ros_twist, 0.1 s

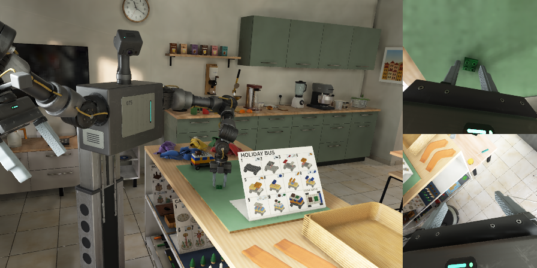R 456 -672 489, 49 27 -83, 40 -91 -6, 110. L 373 359 35, 0 0 -100, 90 43 0, 43. Base. Camera 975 -1012 702, -45 85 -26, 88 48 5

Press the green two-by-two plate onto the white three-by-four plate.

right_twist: {linear: {x: 0.000, y: 0.000, z: 0.000}, angular: {x: 0.00, y: 0.00, z: 0.00}}
right_gripper: {position: 0.110}
left_twist: {linear: {x: 0.001, y: -0.001, z: -0.006}, angular: {x: 0.00, y: 0.00, z: 0.00}}
left_gripper: {position: 0.043}
cmd_vel: {linear: {x: 0.000, y: 0.000}, angular: {z: 0.00}}
